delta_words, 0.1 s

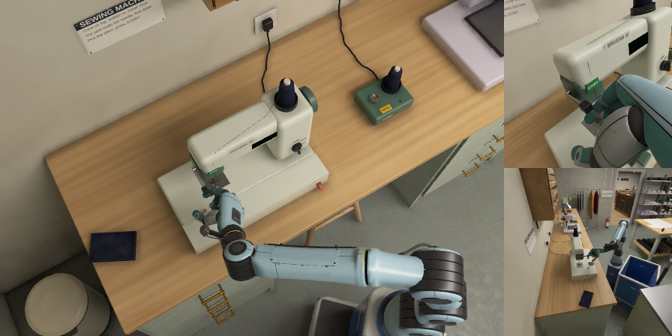R -177 1330 476, -68 66 32, 42 0 91, 23, tips 18 27 148, 18 85 149, 7 52 88, -12 48 79, -25 46 71. Camera 2432, -3 92 40, 100 3 0

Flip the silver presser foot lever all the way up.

R left 1 up 30 away 1 tipaway 0 close 1t500500500i500500500m500500501r500500500l500500500
